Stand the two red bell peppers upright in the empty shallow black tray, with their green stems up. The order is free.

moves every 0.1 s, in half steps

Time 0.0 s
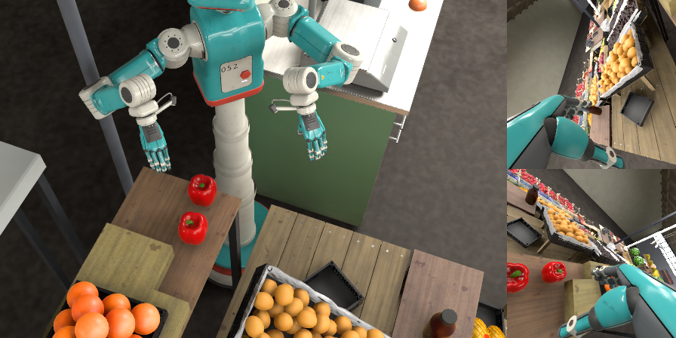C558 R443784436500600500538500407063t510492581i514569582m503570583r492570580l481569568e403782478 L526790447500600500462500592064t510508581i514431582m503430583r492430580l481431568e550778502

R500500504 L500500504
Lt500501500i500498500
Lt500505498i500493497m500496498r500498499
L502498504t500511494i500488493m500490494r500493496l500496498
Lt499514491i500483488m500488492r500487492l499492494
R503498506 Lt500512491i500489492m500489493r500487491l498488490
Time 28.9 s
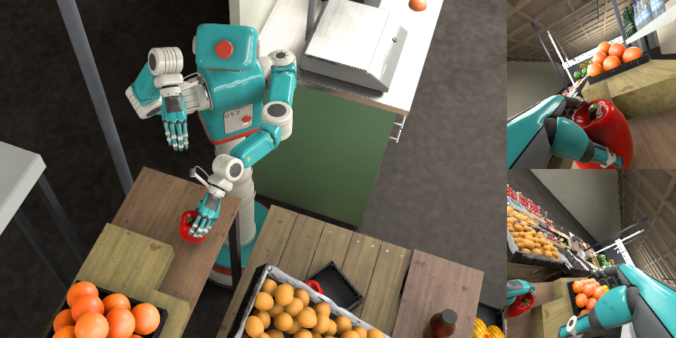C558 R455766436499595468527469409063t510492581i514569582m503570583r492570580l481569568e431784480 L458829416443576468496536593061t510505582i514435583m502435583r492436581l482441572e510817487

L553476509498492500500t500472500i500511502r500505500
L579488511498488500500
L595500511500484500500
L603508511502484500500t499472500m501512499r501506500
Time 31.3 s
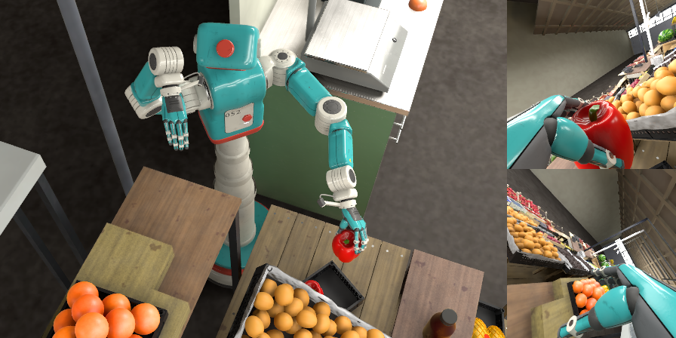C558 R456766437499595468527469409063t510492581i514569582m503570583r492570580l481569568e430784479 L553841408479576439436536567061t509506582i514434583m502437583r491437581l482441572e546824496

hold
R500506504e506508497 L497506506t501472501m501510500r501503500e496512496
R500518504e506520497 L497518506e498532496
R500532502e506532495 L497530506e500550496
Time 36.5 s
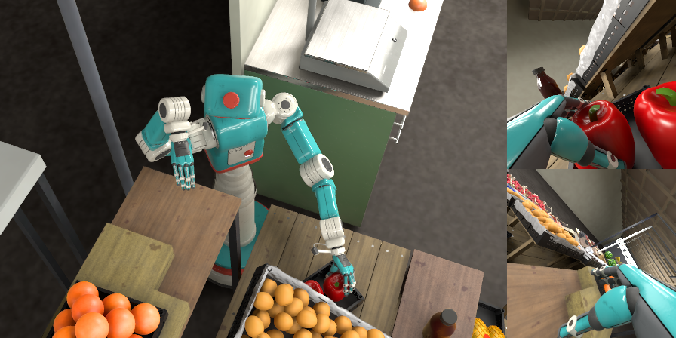C558 R456808437499595468527469409063t510492581i514569582m503570583r492570580l481569568e430826476 L554903405478578441432531567064t510509580i514432583m502435583r492436581l482440572e542886492

Lt500507496i500488494m500488496r500488497l500489495
Li500486492m500490496r500489496l499487493
Lt500503498i500492495
Li500499499r500497498
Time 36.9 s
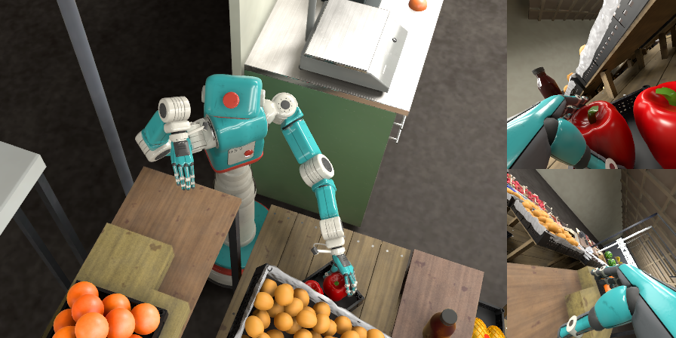C558 R456808437499595468527469409063t510492581i514569582m503570583r492570580l481569568e429826476 L554903405478578441432531567064t510516577i514423579m502424580r491425577l482429566e542886492

L501494510t499499500i500502500l500497498
L503488516l500497498
L506476524t501500500i500499499
L507464530i500498498
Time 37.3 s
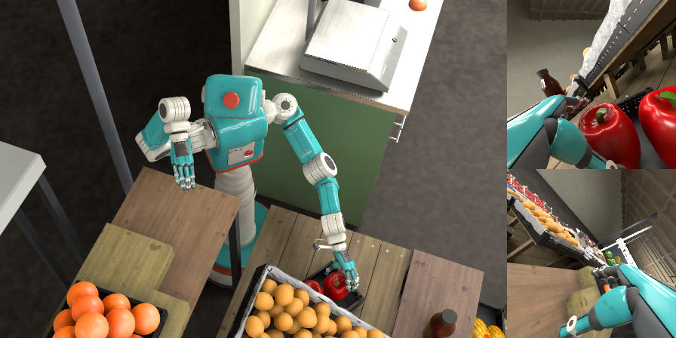C558 R456808437499595468527469409063t510492581i514569582m503570583r492570580l481569568e429826476 L555899408478578441432531567064t510515578i514427581m502424579r491424577l482426564e545887494

L509450535i500497498
L511438535t499500500i500497498
L509438529i500497498
L506452520i500497498
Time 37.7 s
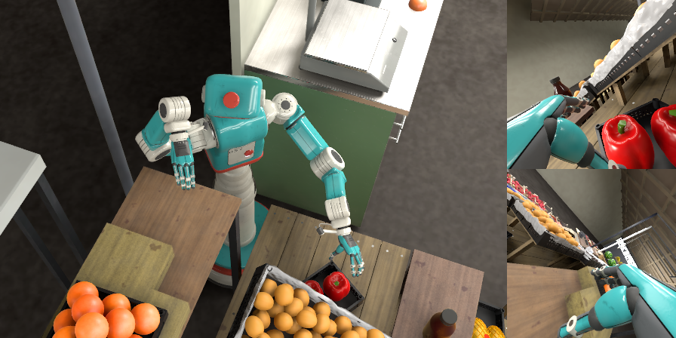C558 R456808437499595468527469409063t510492581i514569582m503570583r492570580l481569568e429826476 L557888414478578441432531567064t510514578i514426580m502424579r491424577l482426564e550886498

L503470512i500497498
Li500497498
Li500497498
hold
L498498504
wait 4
L498498502
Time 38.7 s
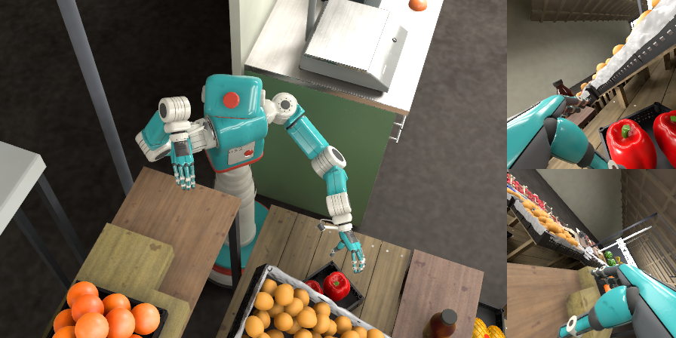C558 R456808437499595468527469409063t510492581i514569582m503570583r492570580l481569568e429826476 L557885415478578441432531567064t510514578i514425580m502424579r491424577l482426564e551884498

hold
hold
Li500499499
Li500499499
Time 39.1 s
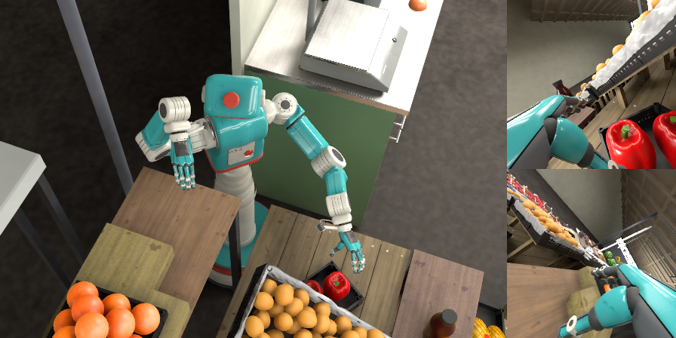C558 R456808437499595468527469409063t510492581i514569582m503570583r492570580l481569568e429826476 L557885415478578441432531567064t510514578i514425580m502424579r491424577l482426564e551884498

hold
Li500497498
Li500497498
Li500498498
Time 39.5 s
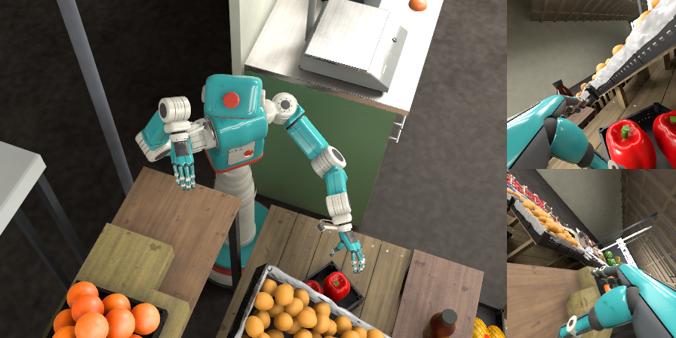C558 R456808437499595468527469409063t510492581i514569582m503570583r492570580l481569568e429826476 L557885415478578441432531567064t510514578i514426580m502424579r491424577l482426564e551884498

hold
hold
hold
Li500497498
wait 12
Li500499499
hold
hold
Li501498498
hold
hold
Li500497498
done
